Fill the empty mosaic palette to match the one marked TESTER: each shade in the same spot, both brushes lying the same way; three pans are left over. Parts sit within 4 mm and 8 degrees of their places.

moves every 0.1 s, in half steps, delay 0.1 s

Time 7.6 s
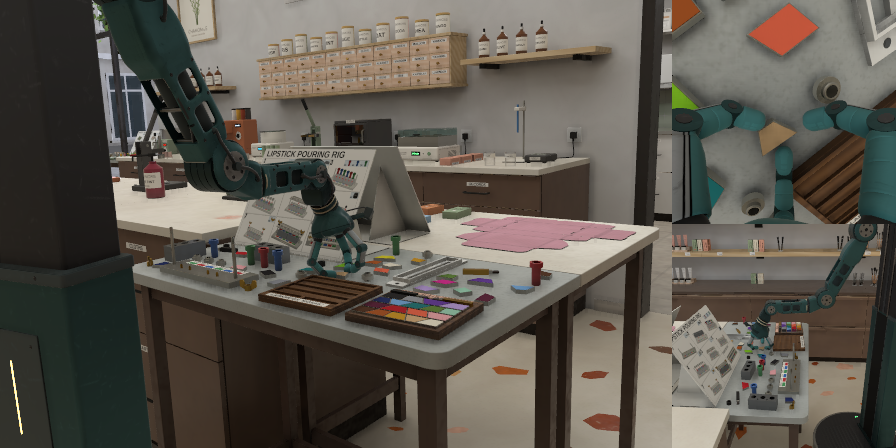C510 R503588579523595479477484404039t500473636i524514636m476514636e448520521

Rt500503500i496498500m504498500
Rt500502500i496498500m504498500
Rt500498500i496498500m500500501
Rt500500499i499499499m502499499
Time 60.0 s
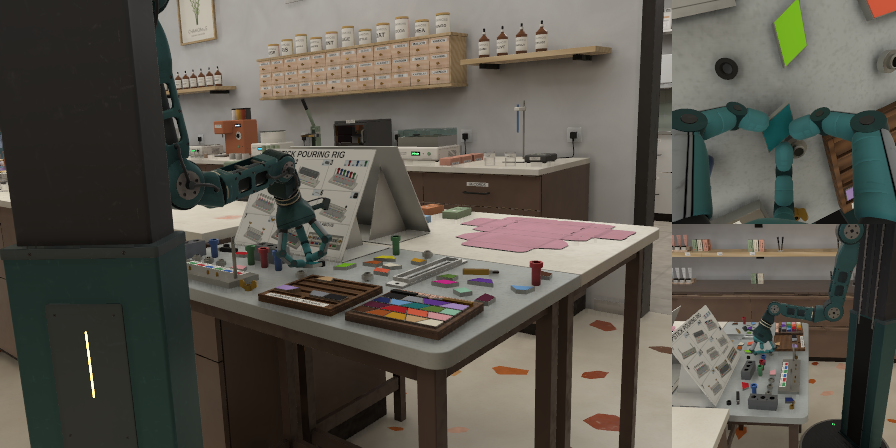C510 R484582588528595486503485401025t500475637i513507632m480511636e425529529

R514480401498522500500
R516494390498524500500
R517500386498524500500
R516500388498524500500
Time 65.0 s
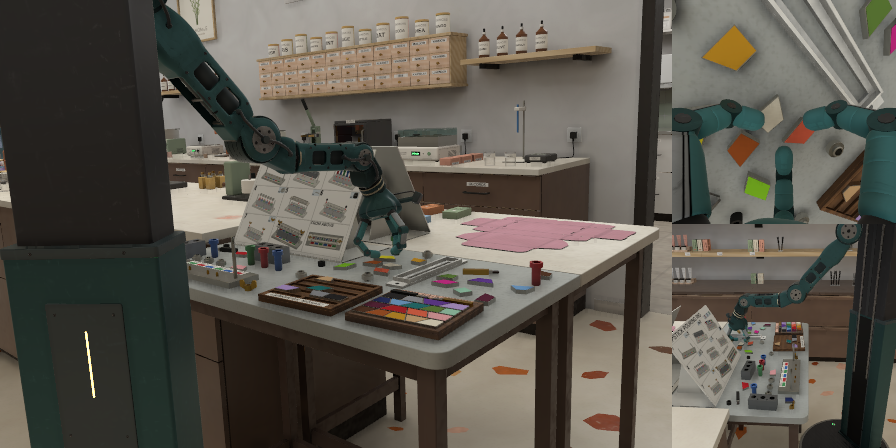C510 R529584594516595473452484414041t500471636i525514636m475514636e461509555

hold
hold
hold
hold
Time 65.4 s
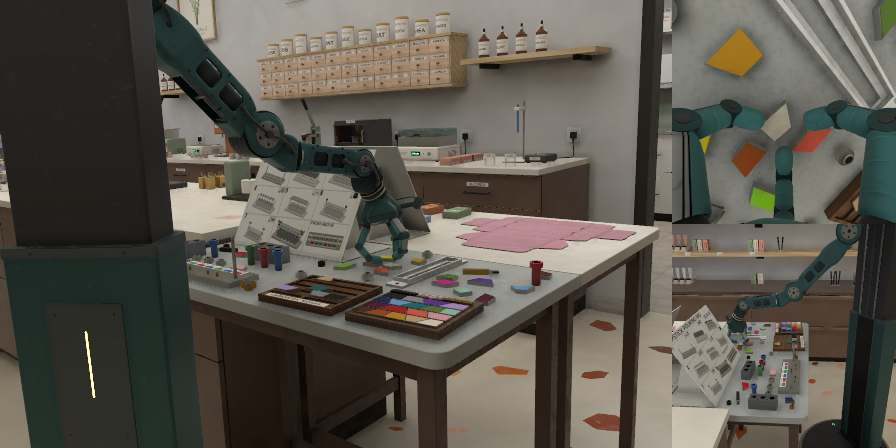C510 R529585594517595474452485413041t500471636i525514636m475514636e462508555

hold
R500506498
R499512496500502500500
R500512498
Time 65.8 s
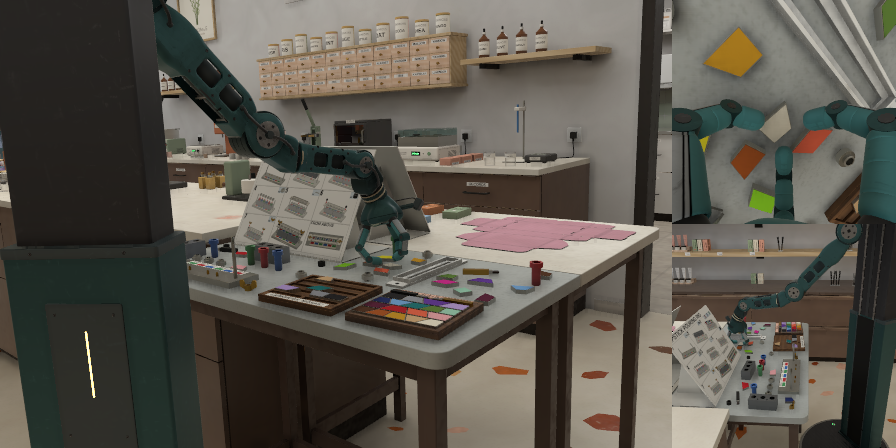C510 R530587594516595474452485414041t500471636i525514636m475514636e462508555

R500510500t500503500i498499500m502499500
R500506500t500506500i496498500m504498500
Rm504498500
Ri496498500m504498500
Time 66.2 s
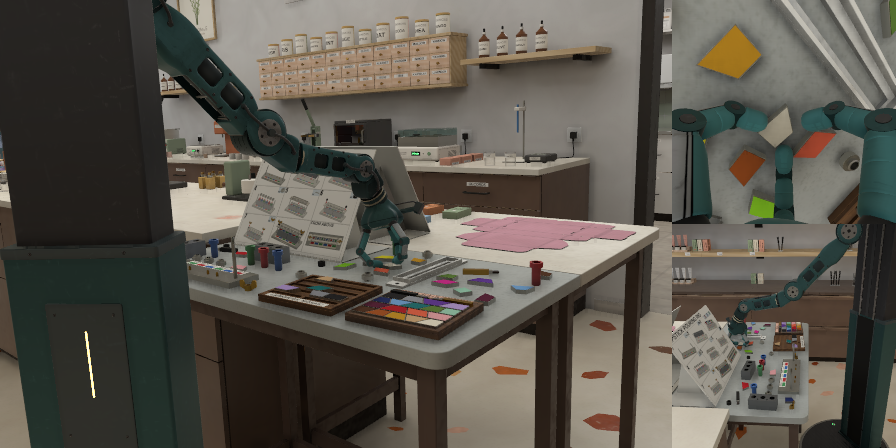C510 R530588594516595474452485414035t500475636i523513636m478513636e463508556

Rt500502500i496498500m504498500
Rt500498500i498499500m501500500
R500502500t500500499i498499499m503498498
Rt500503498i496498497m506497496
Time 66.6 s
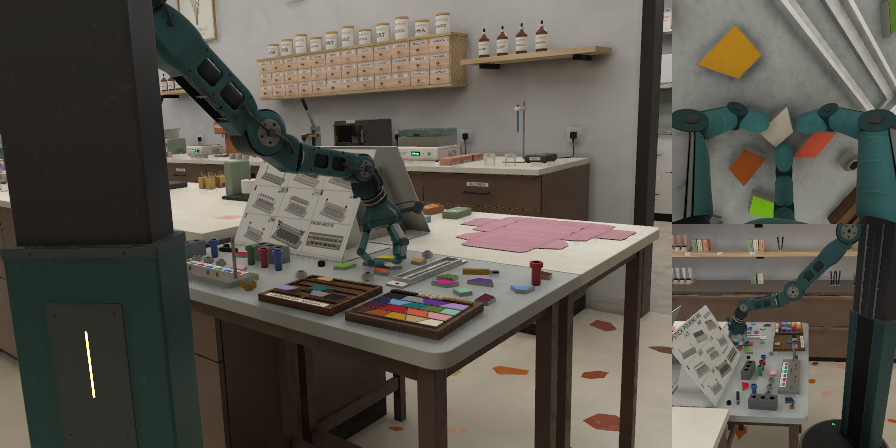C510 R530588594516595474452485414030t500475636i519511636m479512637e463508556

R498498500t500507497i493496495m509495495
R491484495500498500500
R482470487500496500500i496498499
R457470472500494500500
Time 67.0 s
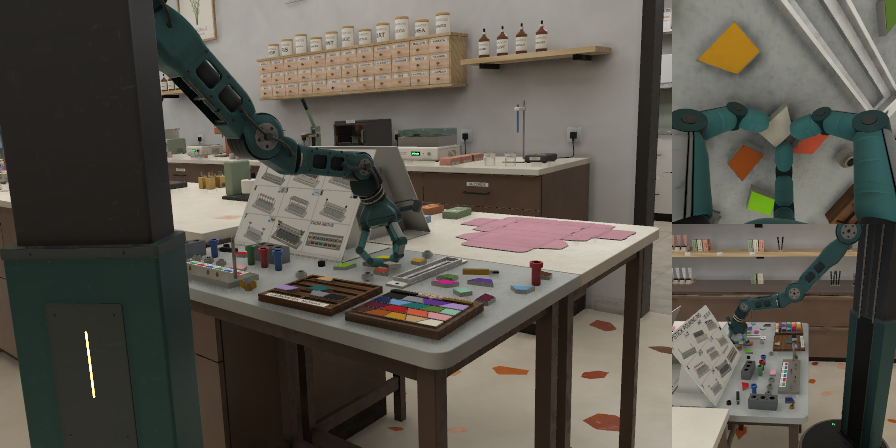C510 R528585593517595474453485413025t500475637i513507632m480512636e459511553

R433480455500492500500
R415490444500488500500
R408496437498488500500
R403500436498488502500
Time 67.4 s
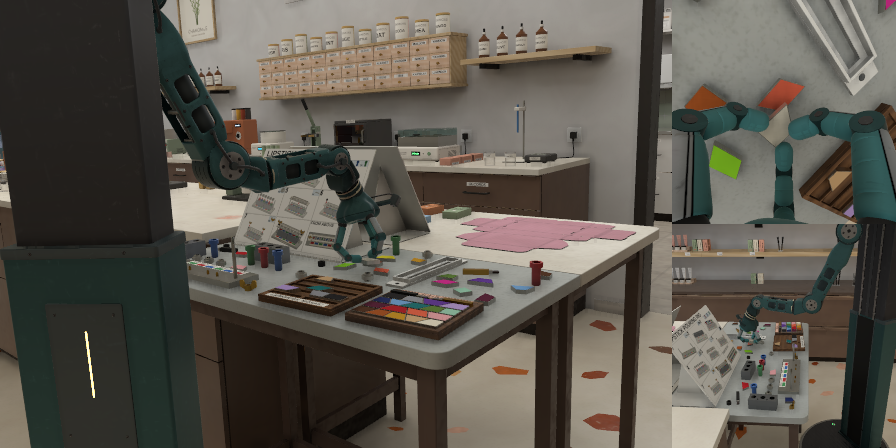C510 R511582581520595476460485410024t500475637i512507632m480511636e441524539

R403502436498486502500
R410502437498486500500
R417502444498488500500
R440502460498492502500
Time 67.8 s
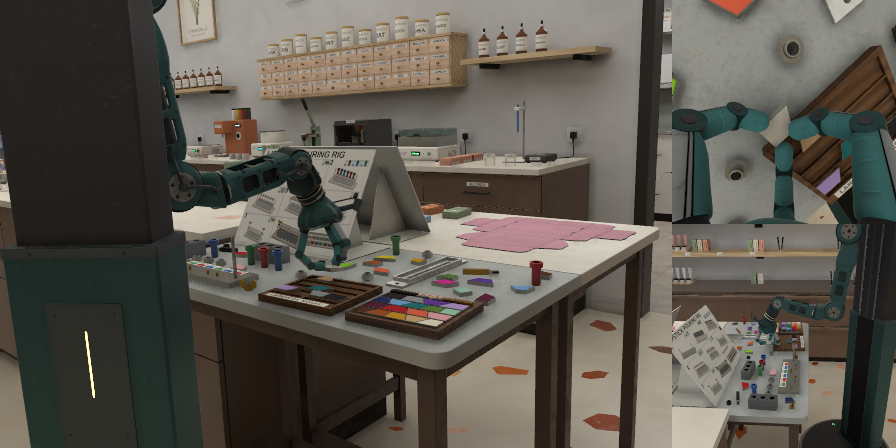C510 R492582568522595478469485406024t500475637i512507632m480511636e422529524

R464502477
R486502490
R497502496500500500500
hold
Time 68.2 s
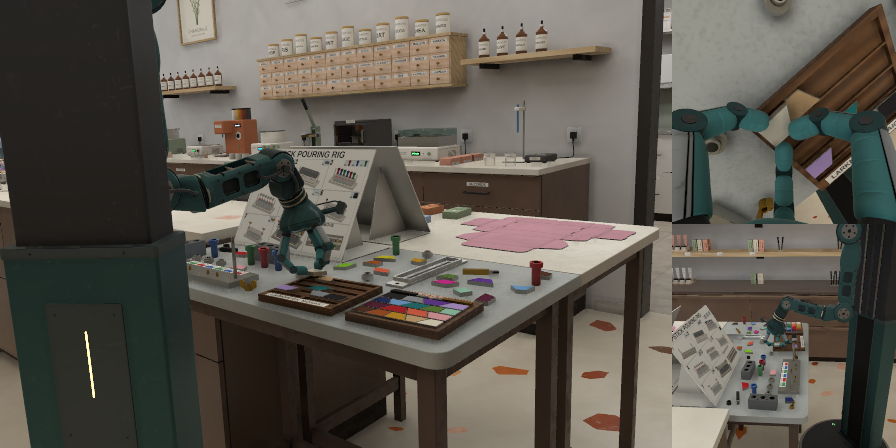C510 R487582565522595478471485406024t500475637i512507632m480511636e417529520

hold
R498500500500504500500
R498502500500506500500
R500504500
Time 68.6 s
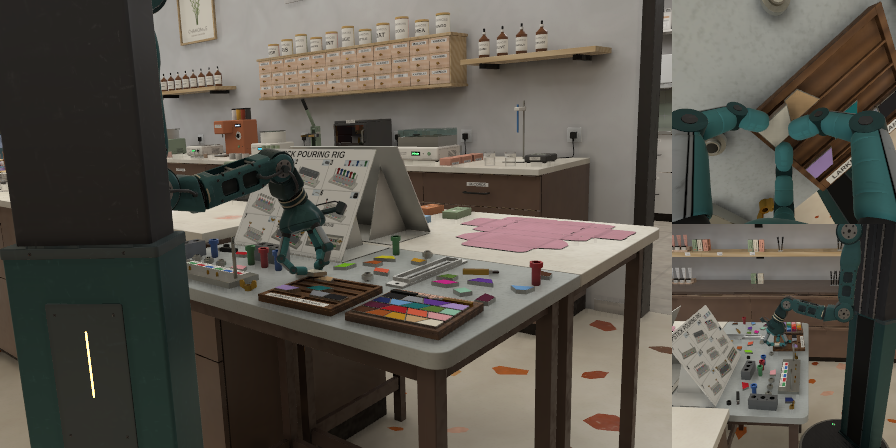C510 R487582565521595478469485406024t500475637i512507632m480511636e417529520

R500506500t500508495m508495496
R500510500
R500512500
R500510500
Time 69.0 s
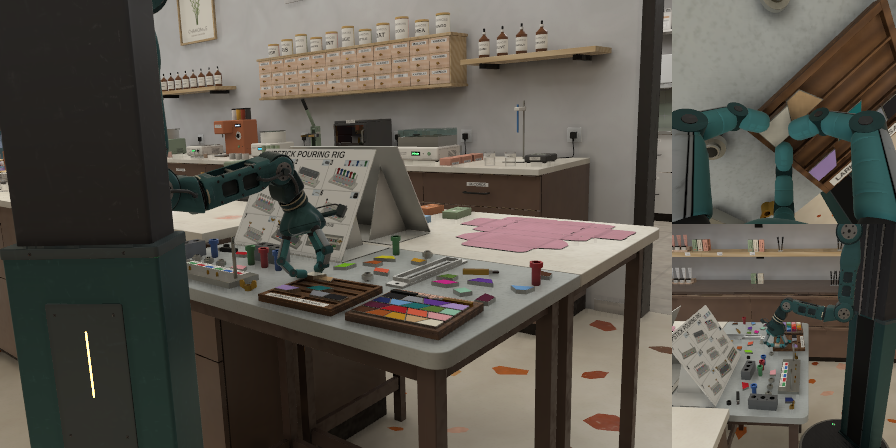C510 R487584565521595477468485406024t500476636i512507632m480512637e417529520

R500506500502500500500t500505497m506496497
Rt500502499m502499499
Rt500499500m499500500
Rt500498500i501501500m499501500
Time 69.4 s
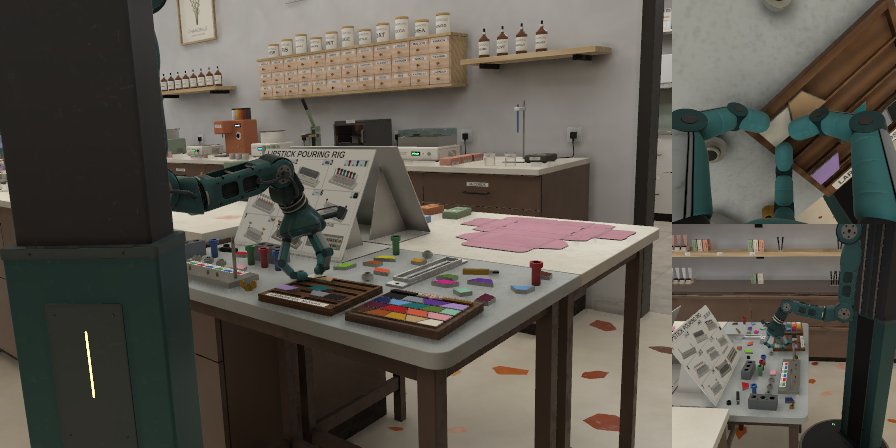C510 R487585565521595478468486406025t500476636i512507632m480512637e417529520

Rt500498500i502501500m498501500
Rt500497500i503502500m497502500
Rt500496500i507504501m494503500
Ri509505502
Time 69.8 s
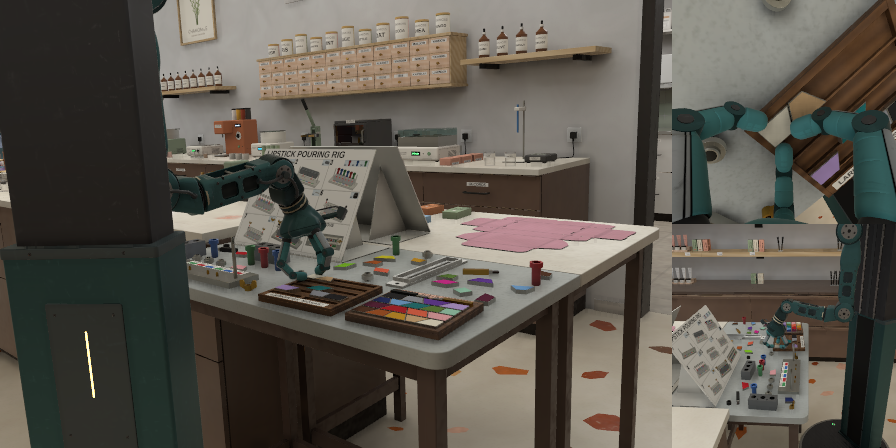C510 R487585565521595478468486406031t500472636i515509633m477513636e417529520

Ri508504503m495503500
Rt500500501i506503503m499501501
R498502500t500501500m500500501
hold
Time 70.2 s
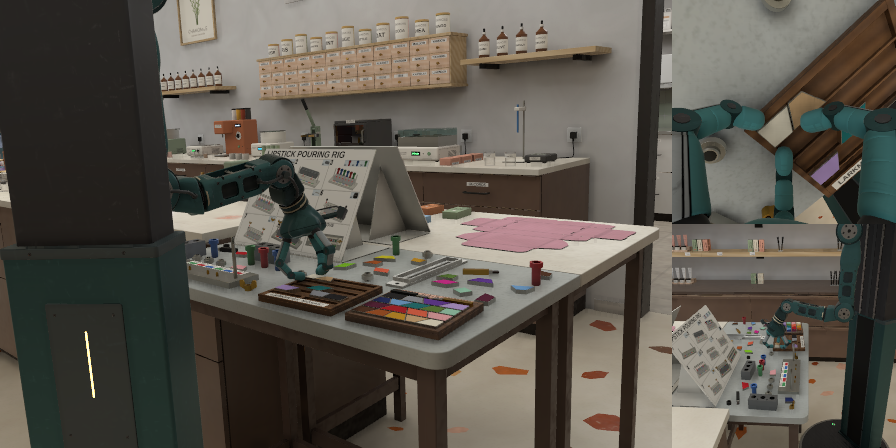C510 R487585565521595478468486406040t500471637i524514636m475514636e417529520

Rt500502499i499499500
Rt500504499i496498498m503498499
Rt500500501i501500500m500500501
Rt500499501
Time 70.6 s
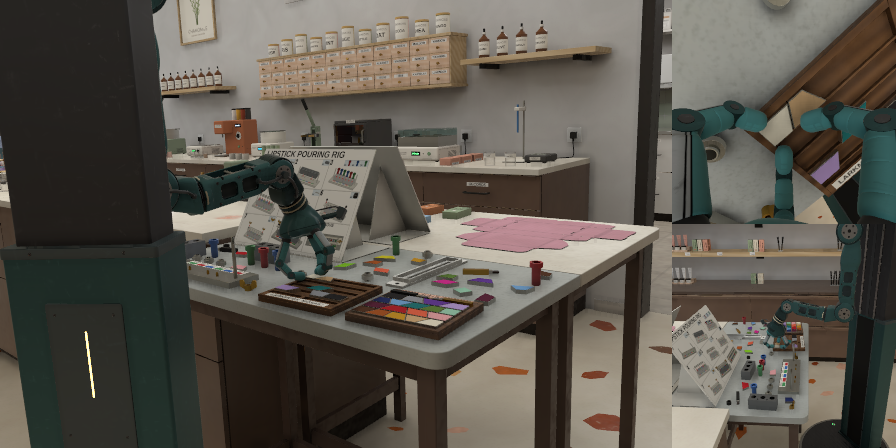C510 R486585565521595478468486406035t500474636i522513635m477513635e417529520

R502500500i502501501m498501501
Rm498501502
R500500500t500499500
Rt500499500m498501501
Rm498501501
hold
Rm498501501
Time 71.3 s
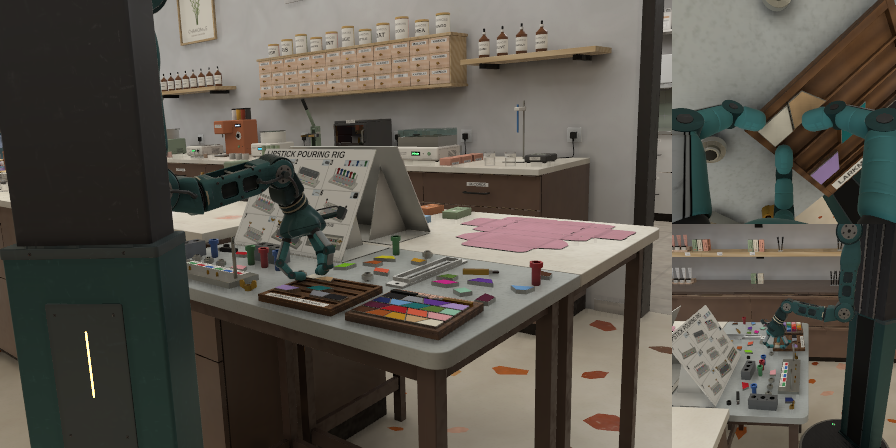C510 R487585565521595478468486406039t500472636i524514636m477514636e417529520

R502498500m497502501
R509484505
R524468511500498500500t500499500i501501500m497502501
R554468526498494500500m499500500
R583480540498490500500m501500499
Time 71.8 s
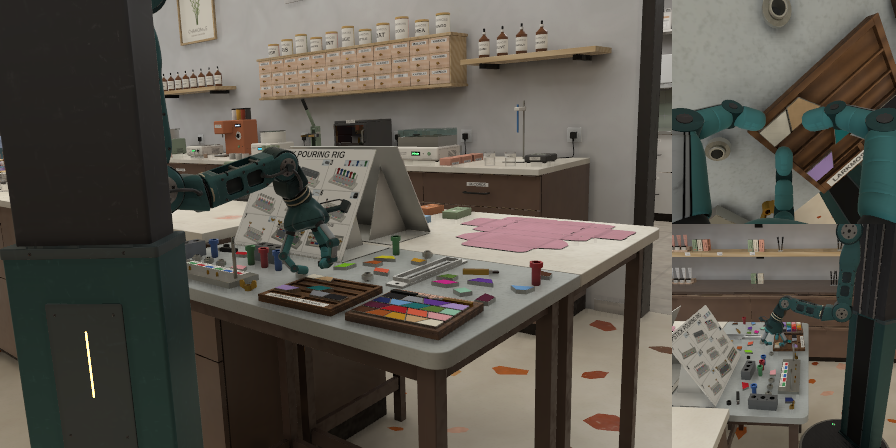C510 R492580568522595478470485406042t500471636i525514636m473515637e422529524

R602490549500490500500
R611498552500488500500
R607506551500488500500
R594516545500490500500
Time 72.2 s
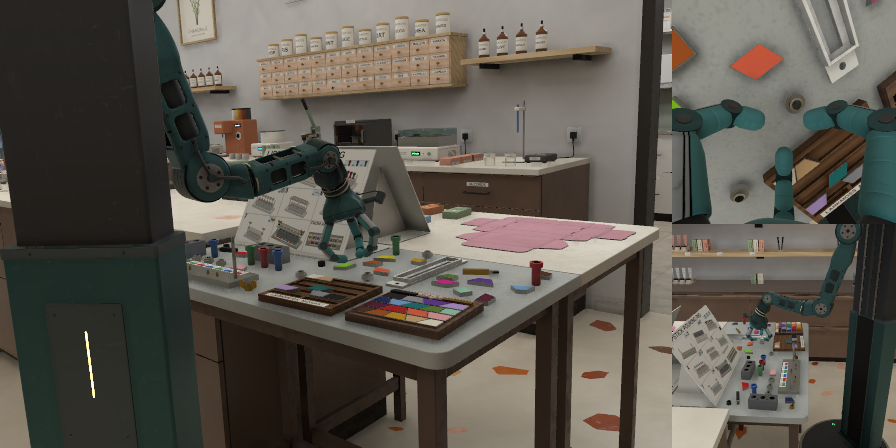C510 R515580579523595479479484404042t500471636i525514636m474515636e443524537

R563528531500492498500
R533534515
R511524504
hold
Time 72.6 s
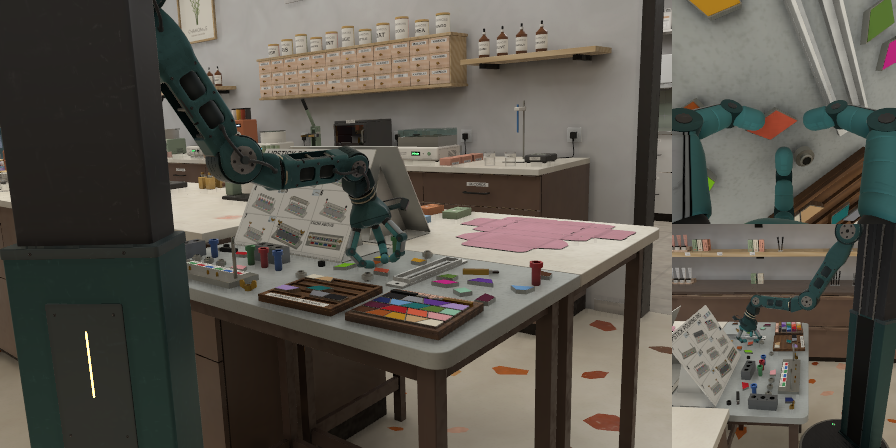C510 R525585583524595479482484403042t500471636i525514636m474515636e452519543

R498500500502500500500
hold
hold
R500506500
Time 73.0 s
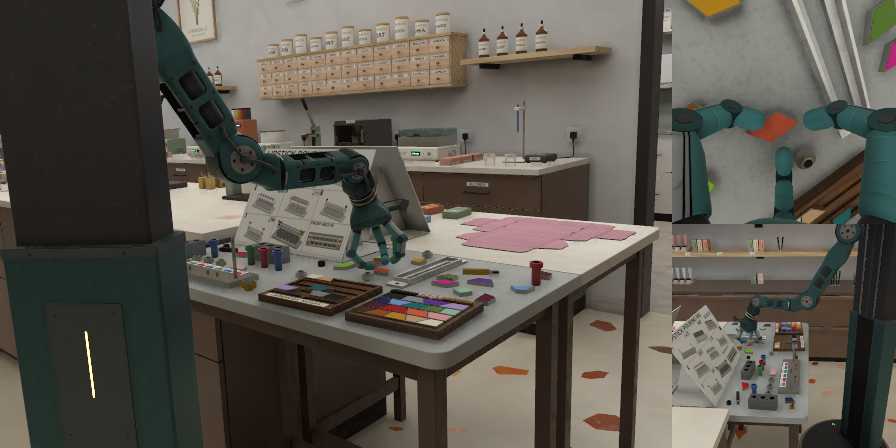C510 R525585583524595480482484403042t500471636i525514636m474515636e452519543

R498512500500502500500
R498514500
R500512500
R500506500
